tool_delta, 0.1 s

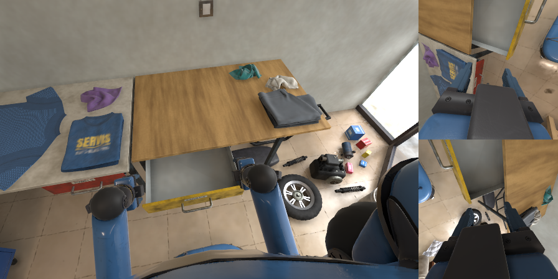R 113 646 316, -10 85 52, -17 -53 83, 70. L -258 638 244, -10 86 49, 17 50 -85, 70. Base. Head -11 54. Camera 1648, 0 81 58, 100 0 0

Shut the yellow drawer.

R502481516493501500470 L500500500 B500500500 E500500
